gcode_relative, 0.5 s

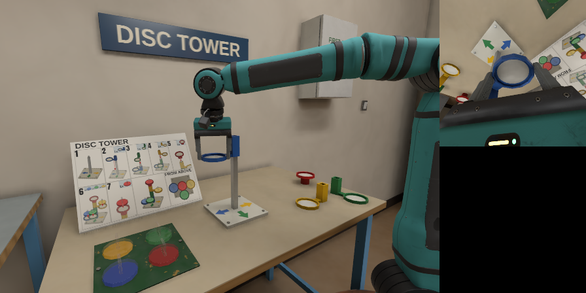R 397 440 220, 19 -7 -98, 32 95 0, 82. Camera -235 631 369, 93 -31 -18, -32 -95 -2

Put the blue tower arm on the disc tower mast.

G91 G1 X-0.5 Y0.3 Z-64.9 A0.0 B0.0 C0.0 S68.0
